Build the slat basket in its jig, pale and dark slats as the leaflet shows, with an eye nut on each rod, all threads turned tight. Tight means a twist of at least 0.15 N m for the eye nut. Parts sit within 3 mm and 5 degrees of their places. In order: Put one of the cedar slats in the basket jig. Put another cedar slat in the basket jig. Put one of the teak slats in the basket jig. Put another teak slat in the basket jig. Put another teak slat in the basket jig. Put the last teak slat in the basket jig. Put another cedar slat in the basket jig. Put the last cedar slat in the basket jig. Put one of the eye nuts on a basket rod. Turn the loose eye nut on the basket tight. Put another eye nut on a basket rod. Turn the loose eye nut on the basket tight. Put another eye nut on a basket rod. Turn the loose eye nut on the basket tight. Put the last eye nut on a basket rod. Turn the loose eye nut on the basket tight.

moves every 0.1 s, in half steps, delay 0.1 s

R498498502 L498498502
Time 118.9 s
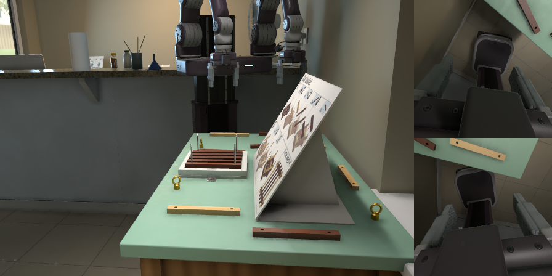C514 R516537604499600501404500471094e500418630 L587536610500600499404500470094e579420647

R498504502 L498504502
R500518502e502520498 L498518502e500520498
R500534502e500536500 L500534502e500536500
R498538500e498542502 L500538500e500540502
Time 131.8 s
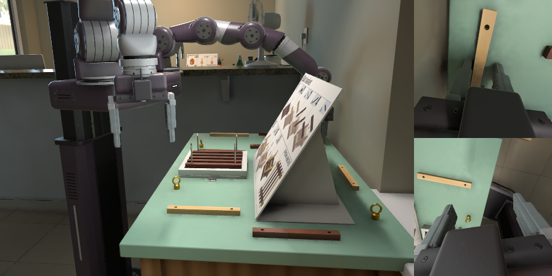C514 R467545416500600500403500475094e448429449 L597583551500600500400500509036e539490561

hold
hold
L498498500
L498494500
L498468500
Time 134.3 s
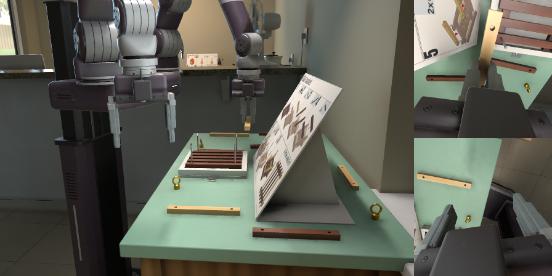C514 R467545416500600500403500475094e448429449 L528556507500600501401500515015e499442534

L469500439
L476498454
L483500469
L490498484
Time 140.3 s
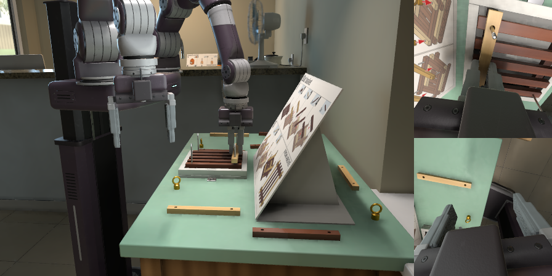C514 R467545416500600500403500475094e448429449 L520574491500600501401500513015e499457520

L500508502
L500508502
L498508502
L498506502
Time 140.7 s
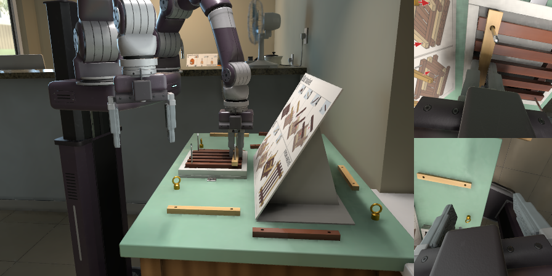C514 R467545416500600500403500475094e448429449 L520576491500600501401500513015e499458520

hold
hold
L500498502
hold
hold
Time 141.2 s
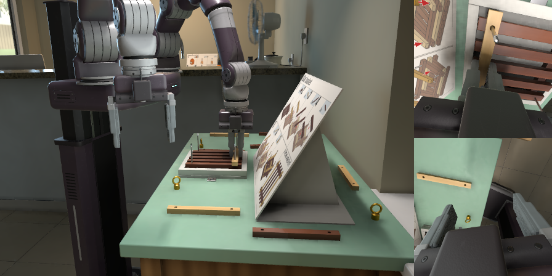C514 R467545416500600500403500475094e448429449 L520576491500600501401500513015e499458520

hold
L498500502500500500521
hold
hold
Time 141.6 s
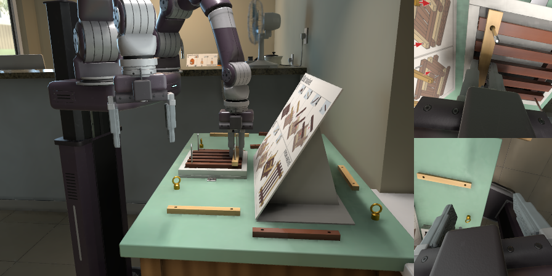C514 R467545416500600500403500475094e448429449 L520576491500600501401500513036e499459520

hold
L498490502
L497466507
L497444515498498500500
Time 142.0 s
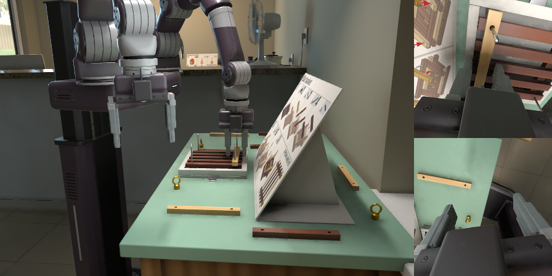C514 R467545416500600500403500475094e448429449 L520573491500600501401500513036e498456521

L495436536500488500500
L492444559500478500500
L491462572500470500500
L490478578502464500500
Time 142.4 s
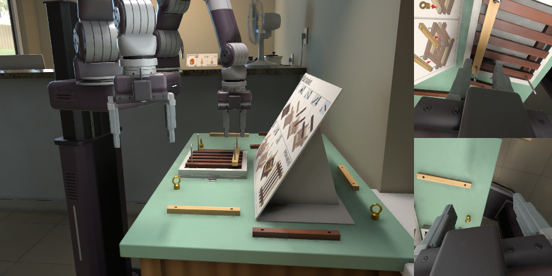C514 R467545416500600500403500475094e448429449 L519562500500600499400500502036e496446528

L491488582502462502500
L491496582500464502500
L491500582500464500500
L489500582502462500500
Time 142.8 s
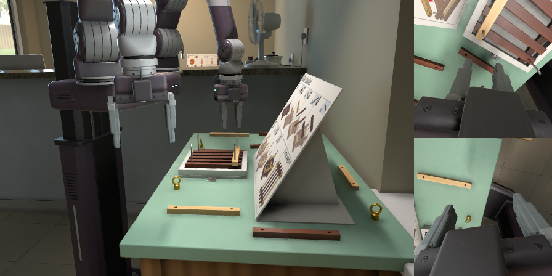C514 R467545416500600500403500475094e448429449 L517560520500600499405500470036e497439540

L489498582502462500500
L489498584502462500500
L491498582502464500500
L491500582500464500500
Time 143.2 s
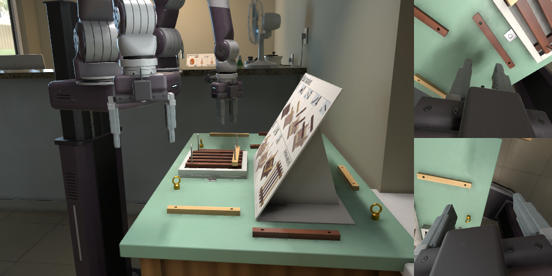C514 R467545416500600500403500475094e448429449 L516560537500600500417500445036e498436550

L489500582500462502500
L489500582502462502500
L491500582502464500500
L491500582502464500500
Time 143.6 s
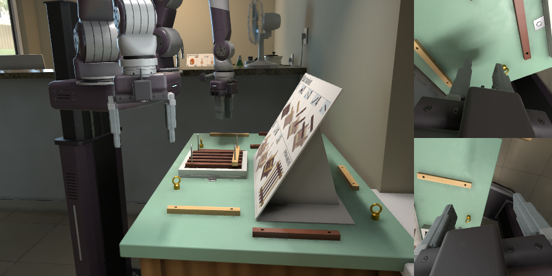C514 R467545416500600500403500475094e448429449 L514560555500600499435499424036e500435561

L491498582502462500500
L490500580502462500500e496498556
Re499500504 L490500580500464500500e486502558
L492498579500464500500e486502558
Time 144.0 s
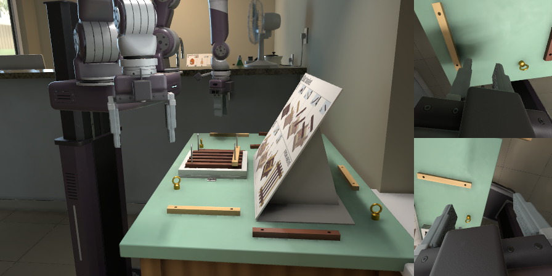C514 R467545416500600500403500475094e448429449 L513560573500600499459499409036e499434574

L493498573502466500500e495500552
L493500563502472502500e499502545
L494500550502478502500e497502535
L497500535502484500500e495502524
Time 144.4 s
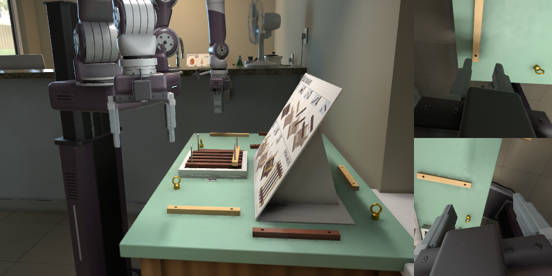C514 R467545416500600500403500475094e448429449 L512560587500600500480499402036e498434583

L498500519e496502511
Le497500503
hold
hold
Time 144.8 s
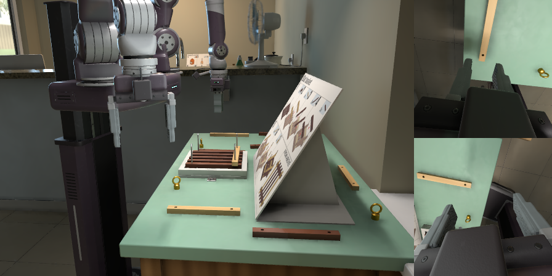C514 R467545416500600500403500475094e448429449 L511560589500600500483500401036e497435585

hold
hold
hold
hold
L511524496500498500500
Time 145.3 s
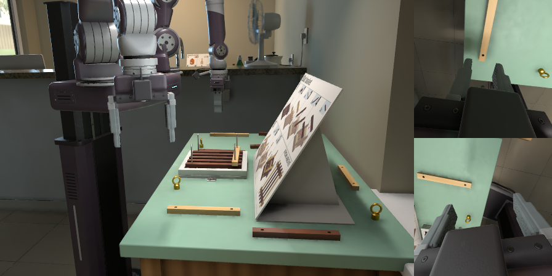C514 R467545416500600500403500475094e448429449 L511560589500600500483500401036e497435585

L523548493
L527560494
L530562496
L525560495500498498500
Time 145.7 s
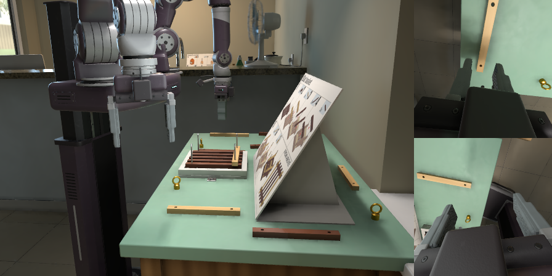C514 R467545416500600500403500475094e448429449 L516569588499600500484500401036e506443585

L518556496
L510546498
L502534500
L500518500
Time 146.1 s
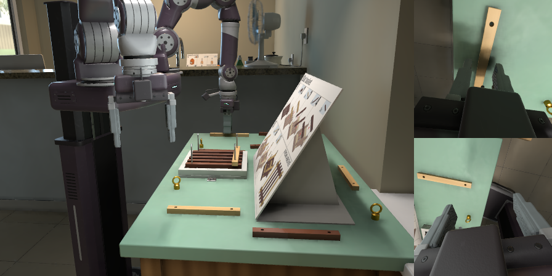C514 R467545416500600500403500475094e448429449 L520582587500600500485500401036e516456586

Le424514481
Le422510482
Le422508482
Le422510482
Le422510482
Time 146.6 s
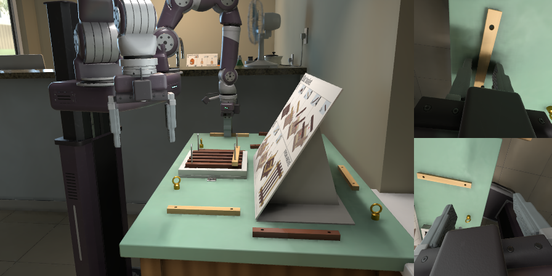C514 R467545416500600500403500475094e448429449 L520584587500600500485500401036e517457586

L498498500
L498496500
Le422508482
Le422510482
Le422510482
Le422510482
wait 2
L498500500500500500464
hold
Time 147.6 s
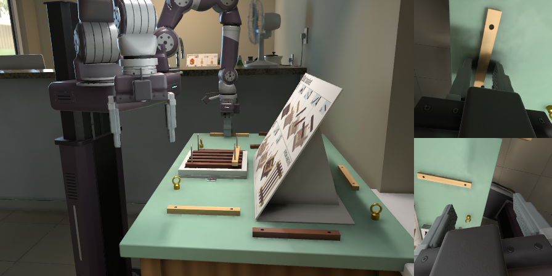C514 R467545416500600500403500475094e448429449 L520583587500600500485500401036e516457586

hold
hold
L500482500
Re500502500 L500452500e489454496
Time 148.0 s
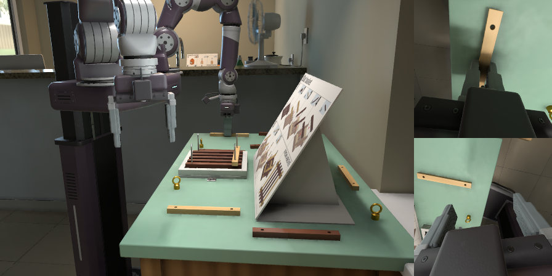C514 R467545416500600500403500475094e448429449 L520583587500600500485500401015e516455585

Re500502500 L497428495500492500500e482432492
L491418488500480502500e450426476
L488422472500472502500e431432466
L480434453500466500500e436446456
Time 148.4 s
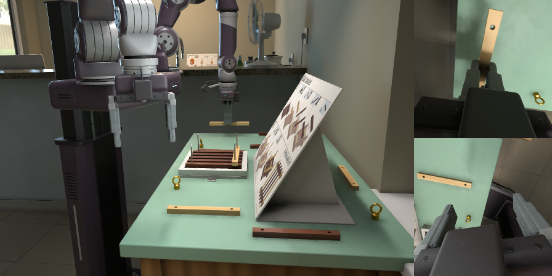C514 R467545416500600500403500475094e448430450 L520567584500600500495500400015e505440581

L476450438500464500500
L474470426498462502500
L473486420498462502500
L470494418498462500500
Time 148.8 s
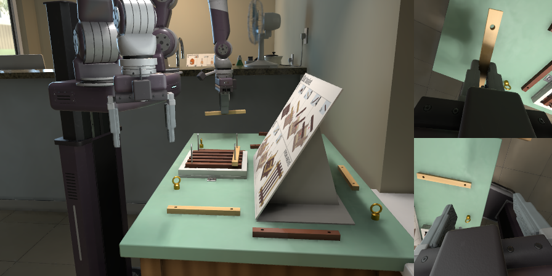C514 R467545416500600500403500475094e448429449 L515558572500600501519501402015e498434572

L468498417498462500500
L468500417498464500500
L470500416498464500500
L470500416498462500500
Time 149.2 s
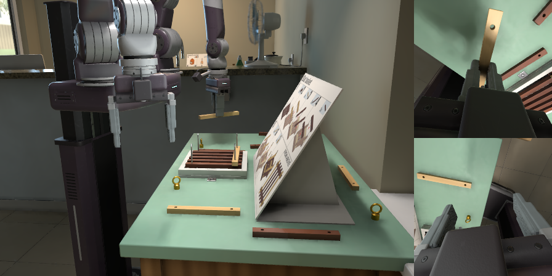C514 R467545416500600500403500475094e448429450 L509558553500600501546501411015e494433559

L468500417498462500500
L468498417498462500500
L470498416496462501500
L470500416496462501500
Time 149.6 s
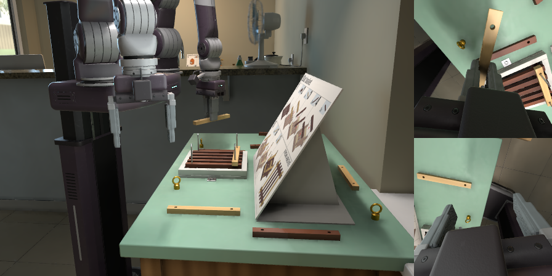C514 R467545416500600500403500475094e448429450 L501558532501600501572501431015e487434545

L470500416498464500500
L470500416498464500500
L470500418498462500500
L470500418498462500500
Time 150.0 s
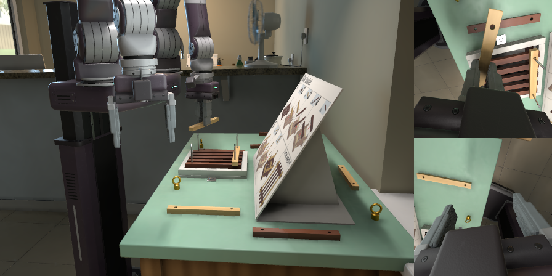C514 R467545416500600500403500475094e448429450 L495558516500600501587500450015e482435537

L473500422498466500500
L475498430498470500500
L480498445496474501500
L485500458496480501500
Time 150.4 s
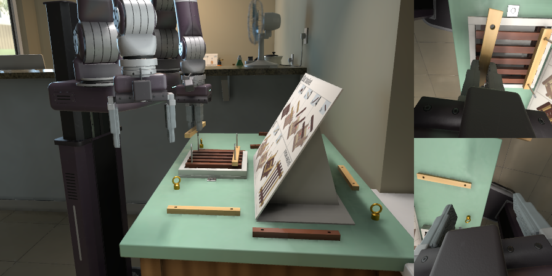C514 R467545416500600500403500475094e448429450 L489558497500600501597500477015e477439527

L491500475498488500500
L494498491
L498498498
hold
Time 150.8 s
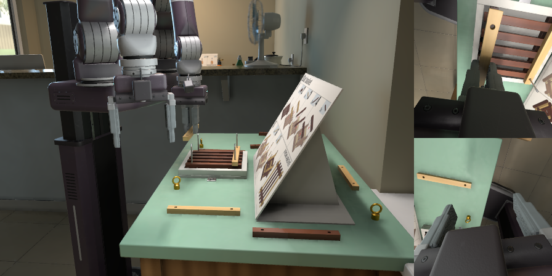C514 R467545416500600500403500475094e448429450 L487558492500600500599500484015e476440526

hold
hold
hold
L499500504
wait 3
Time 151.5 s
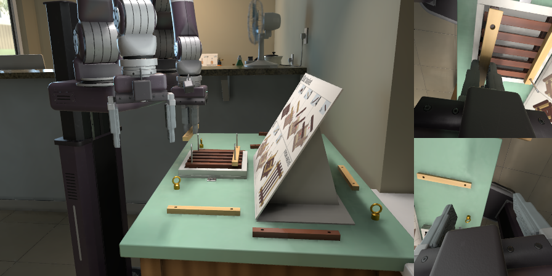C514 R467545416500600500403500475094e448429450 L487558493500600500599500484015e476440526

L500498502500498500500
L505500503500494500500
L509502504
L511502504
L507502503
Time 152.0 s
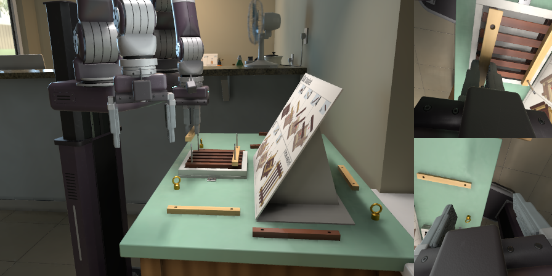C514 R467545416500600500403500475094e448429450 L489558493500600500599500487015e478441526

L503506503
L501508504
L498510502
L498510502
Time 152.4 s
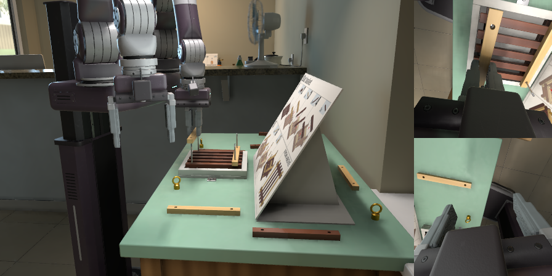C514 R467545416500600500403500475094e448429450 L489561493500600500599500487015e478442524

L498508502
L498508502
L498508502
L500508502
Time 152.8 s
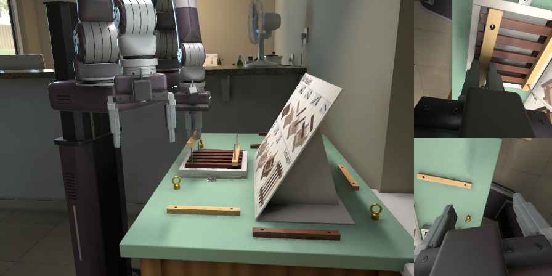C514 R467545416500600500403500475094e448429450 L489563493500600500599500487015e478444523

L500508502
L498510502
L498510502
L498508502
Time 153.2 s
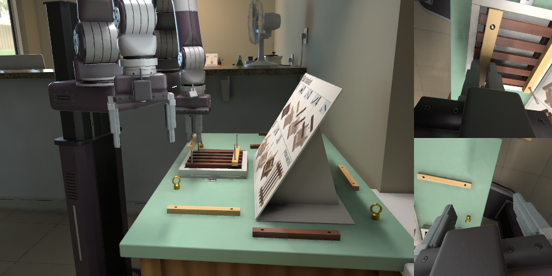C514 R467545416500600500403500475094e448429450 L489565493500600500599500487015e479445522

L498508502
L498508502
L498508502
L498510502
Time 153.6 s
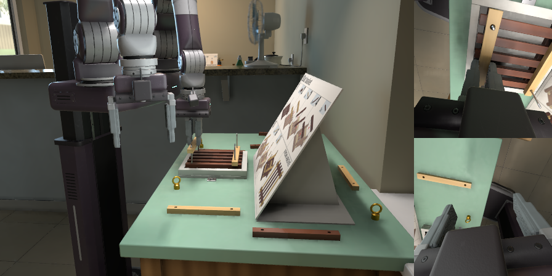C514 R467545416500600500403500475094e448429450 L489567493500600500599500487015e479447521

L498510502
L500508502
L500508502
L498508502
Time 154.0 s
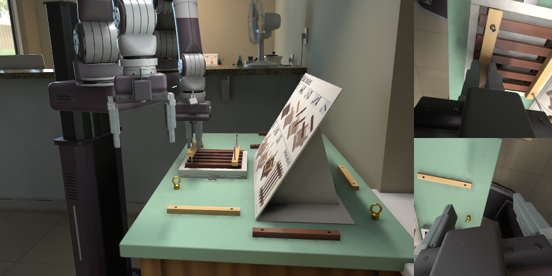C514 R467545416500600500403500475094e448429450 L489570493500600500599500487015e480449520

L498508502
L498508502
L498510502
L498510502
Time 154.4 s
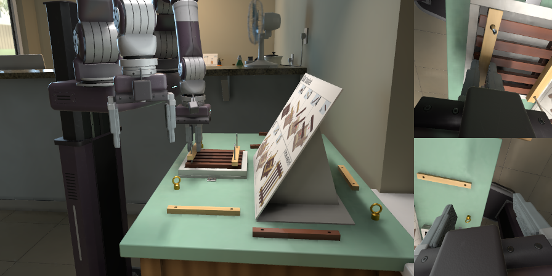C514 R467545416500600500403500475094e448429450 L489572493500600500599500487015e480451519

L500508502
L500508502
L498508502
L498508502
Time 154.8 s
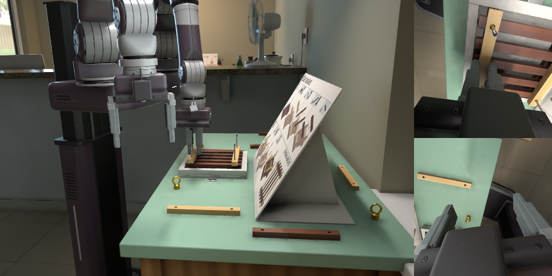C514 R467545416500600500403500475094e448429450 L489574493500600500599500487015e480453517

L499510504
L499508504
L498498502
hold
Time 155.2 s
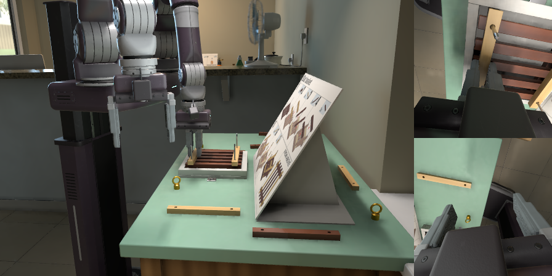C514 R467545416500600500403500475094e448429450 L489575493500600500599500487015e481453517

L500498502
hold
hold
hold
L498498502500500500521
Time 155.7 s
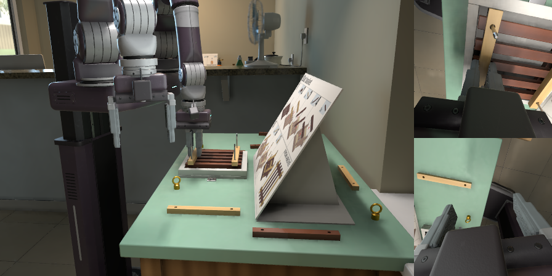C514 R467545416500600500403500475094e448429450 L489575493500600500599500487015e481453517

hold
hold
hold
L499492504
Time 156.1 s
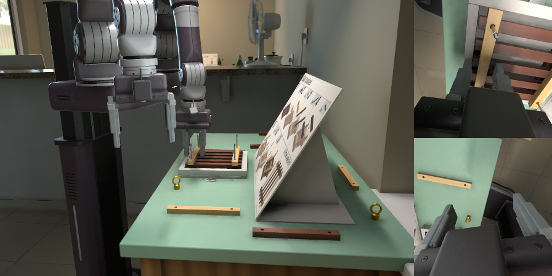C514 R467545416500600500403500475094e448429450 L489575493500600500599500487036e481453517

L501466506
L508444510
L525440521500510500500
L538448535500522500500
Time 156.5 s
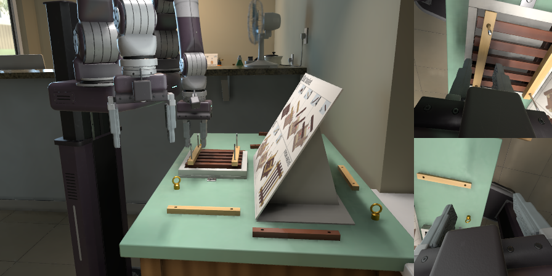C514 R467545416500600500403500475094e448429450 L492565495500600500599500484036e481445523

L546466541500530500500
L550480543502534500500
L550490543502536500500
L550496543500538500500
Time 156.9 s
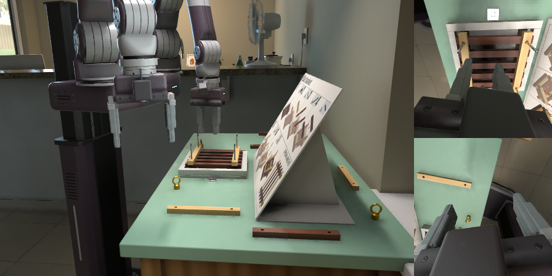C514 R467545416500600500403500475094e448429450 L502560503500600500593500463036e485441529

L550498544500538500500
L551498546502536498500
L550498544502536498500
L550498544500538500500
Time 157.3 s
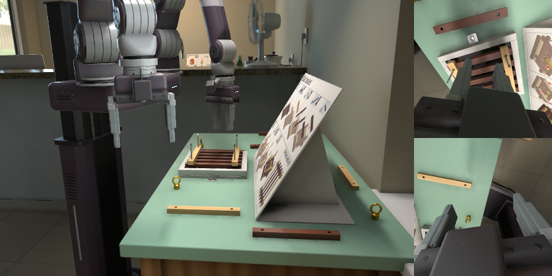C514 R467545416500600500403500475094e448429449 L514560513500600500577500436036e494440536

L550500544500538500500
L550500544500536498500
L550498544500536498500
L550498544502538500500
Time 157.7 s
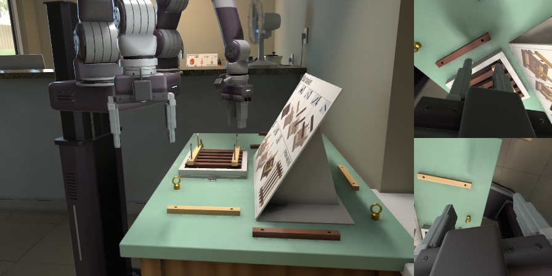C514 R467545416500600500403500475094e448429449 L526560522500600499556499417036e501441543

L550500544502538500500
L552500544500538498500
L551498546500536498500
L550498544502536498500
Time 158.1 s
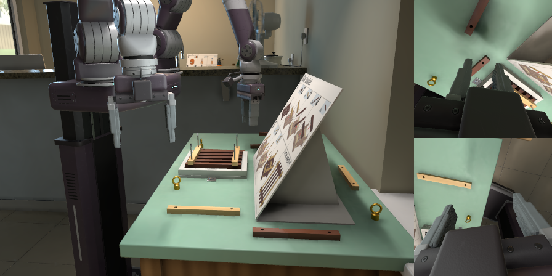C514 R467545416500600500403500475094e448429449 L537560532499600499531499405036e507442549

L548500543502536500500
L545500539500534500500
L538498533500526498500
L526498525502518498500
